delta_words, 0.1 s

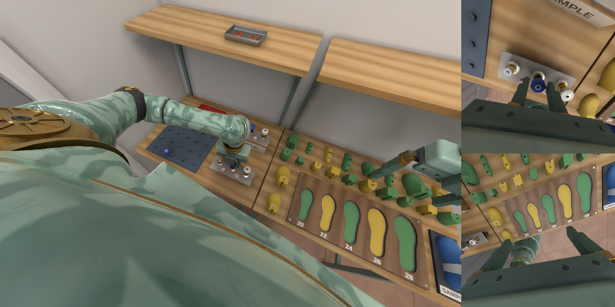R 402 338 113, 0 100 0, 84 0 -54, 110. L 9 546 282, 0 100 0, 95 0 -32, 35. Base. Head 32 59. Camera 630, 0 86 51, 100 0 0

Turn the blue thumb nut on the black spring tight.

R right 0 L near 1 ccw 17 close 14 B500500500
